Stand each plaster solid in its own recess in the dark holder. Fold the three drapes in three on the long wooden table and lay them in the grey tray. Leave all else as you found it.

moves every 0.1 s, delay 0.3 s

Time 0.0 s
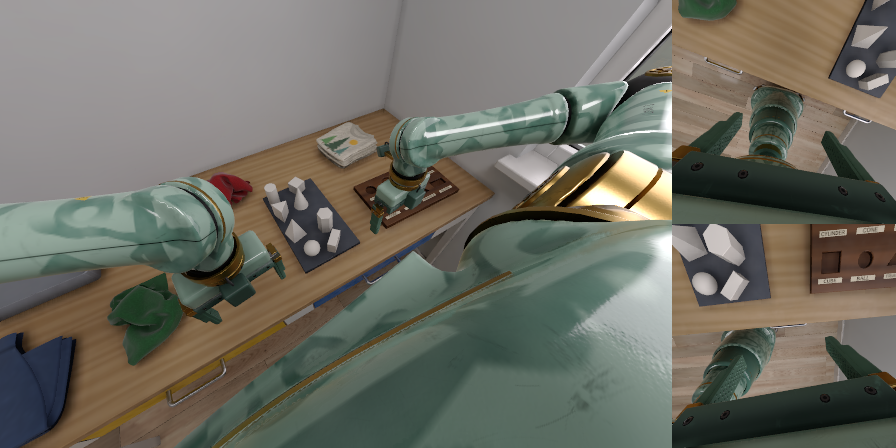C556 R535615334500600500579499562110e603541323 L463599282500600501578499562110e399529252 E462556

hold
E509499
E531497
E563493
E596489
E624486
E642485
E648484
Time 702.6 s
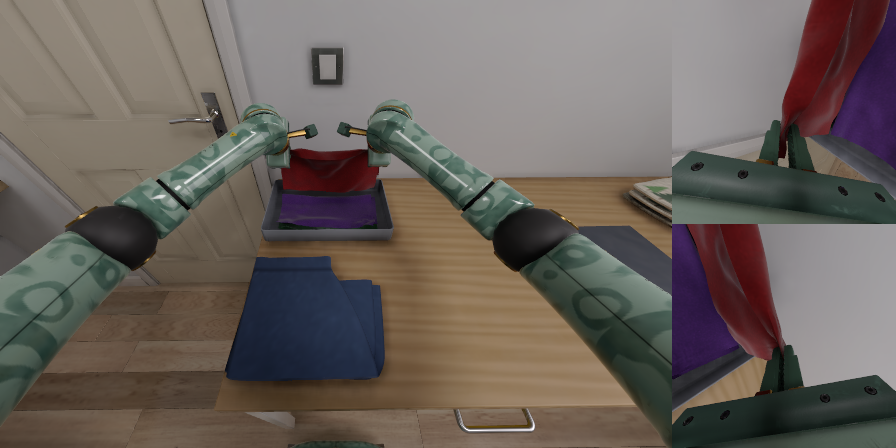C546 R526581402500563577499423563004e567561301 L465583404500563578500578437012e427559301 E500546

R500515493496500500500 L500516492497500500500
R500513487494500500500 L500514487495500500500
R501512483492500500500 L500512482492500500500
R500512481491500500500 L500510480491500500500
R500511482491500500500 L500510479491500500500
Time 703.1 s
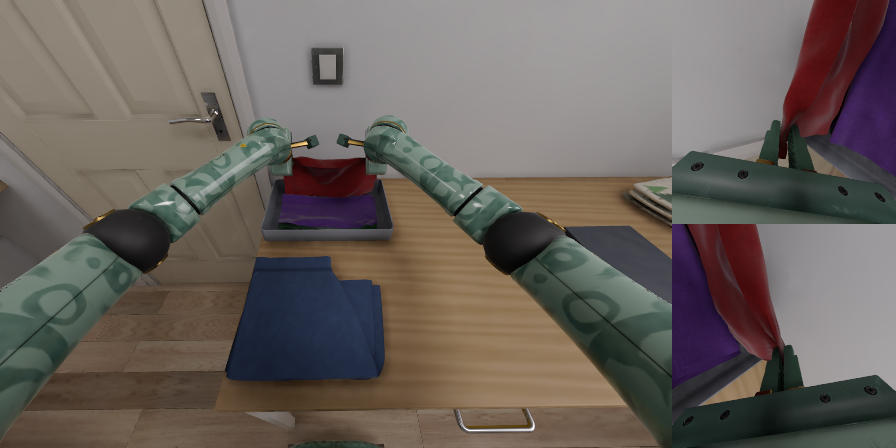C546 R526590402500566575500425566004e566564300 L465592404500565576500576435012e427562300 E500546

R500511482491500500500 L500510479491500500500
R501513483491500500500 L500511480490500500500
R501514485491500500500 L500512482490500500500
R500512488492500500500 L500511486492500500500
R500509491494500499500 L500508490494500500500
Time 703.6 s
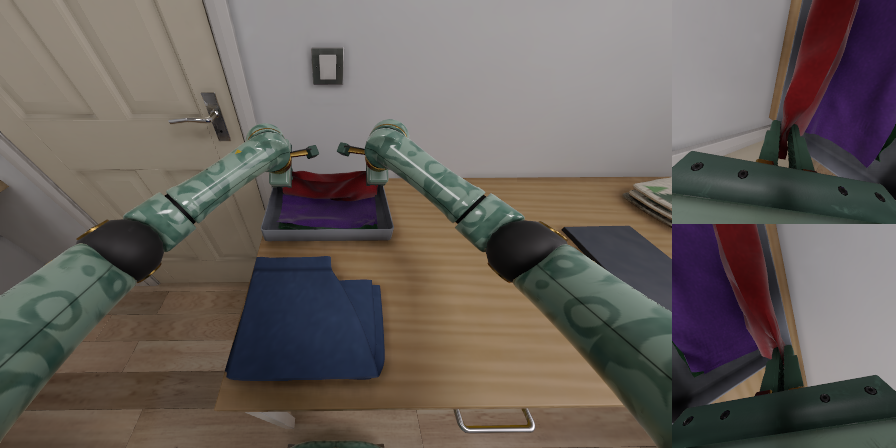C546 R526596393500577564500436577003e568567299 L465598394500576565500565424013e424565299 E500546

R500505495 L500504494
R500501498499500500500
hold
hold
hold
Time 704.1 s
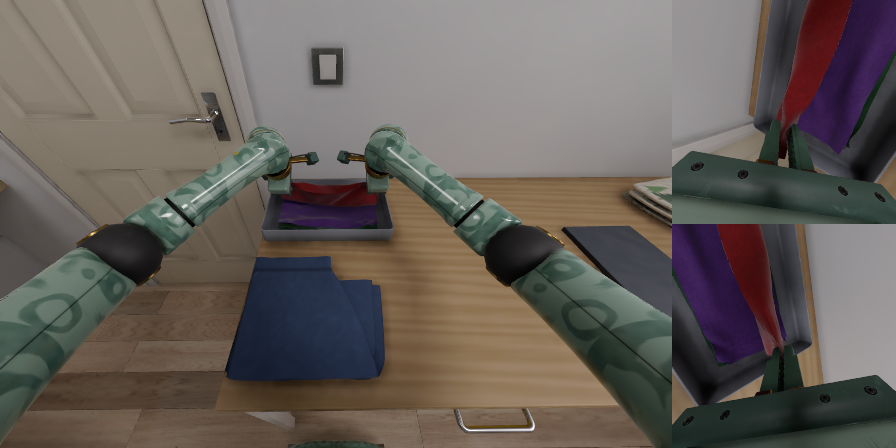C546 R526601388500583556499444583003e567568299 L466602389500583556500556417013e424566299 E500546

hold
R500502498499500500500 L499501498499500500500
R500505495 L499504496
R500508493498501500500 L499508494498500500500
R500510491497501500500 L499510493497500500500
R500510490496500500500 L499510492496500500500
R500511490496500500500 L500511492496500500500
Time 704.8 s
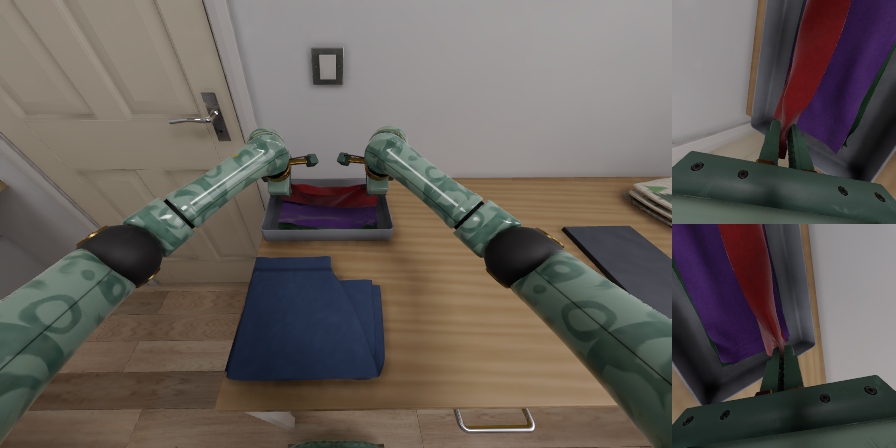C546 R526604387500584555500445584003e568569298 L465604388500584555500555416013e424567298 E500546

R500511490496500500500 L500511492496500500500
R500511490496500500500 L500511492496500501500
R500511491497500500500 L500510493496500500500
R500512491497500500500 L501511493497500500500
R500512491497500500500 L500511493497500500500
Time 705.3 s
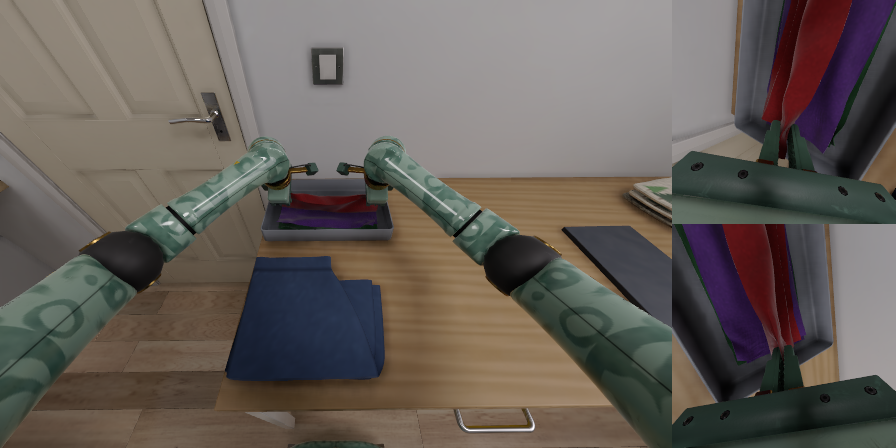C546 R526610382500587549500451587003e568572297 L465610384500587549500549413013e424569297 E500546

R500512491497500500500 L500511492
R500512491497500500500 L500511492498500500500
R500512491 L500510493498500500500
R500509493499500500500 L500508494
R500506495 L500506495
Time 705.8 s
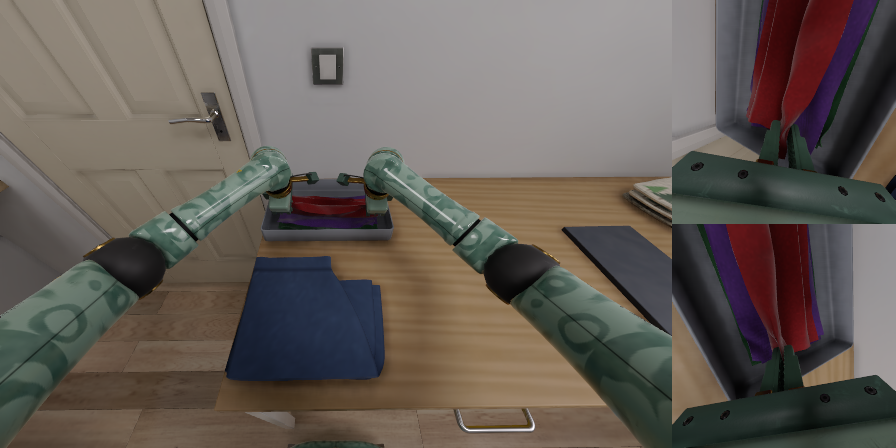C546 R526616377500590544500456590003e569575295 L465616380500589545500545411013e424572296 E500546

R500503497
hold
hold
hold
hold
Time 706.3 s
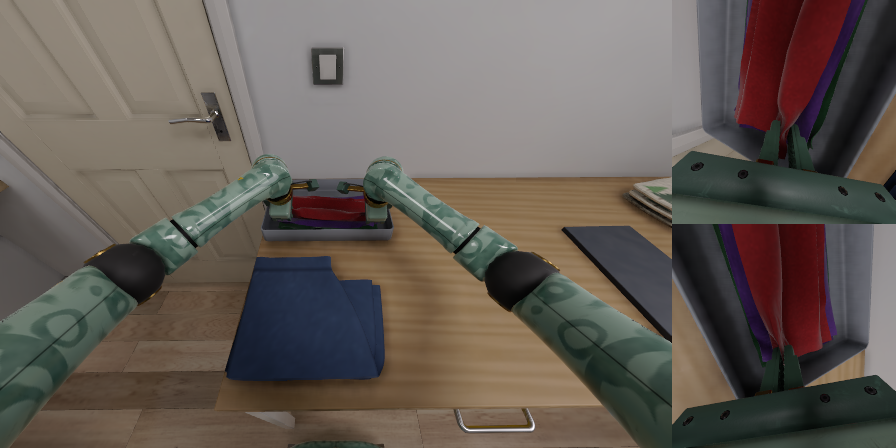C546 R526619375500590544500456590003e570577294 L465619379500590544500544410013e423573295 E500546

L500500500
R500498500
hold
L500499499
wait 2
R500497502501499500500 L500497502501499500500
R500493505502499500500 L500494505502499500500
R500489509503500500500 L500490508503500500500
R499487512504500500500 L500488510504500500500
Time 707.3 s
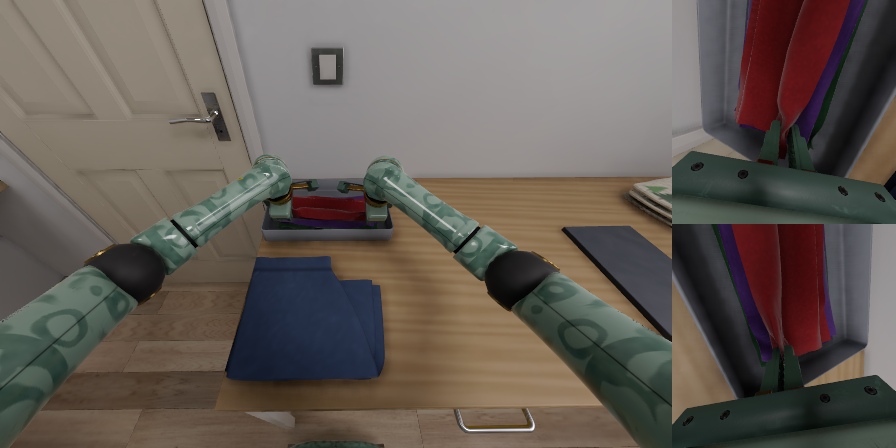C546 R526619376500590544500456590003e570577294 L465619379500590544500544410013e423573295 E500546

R499485514505500500500 L500487511504500500500
R499485514505500500500 L500487512504500500500
R500485513505500500500 L499487512505500500500
R500485514505500500500 L500487512505500500500
R500485514505500500500 L499487512505500500500
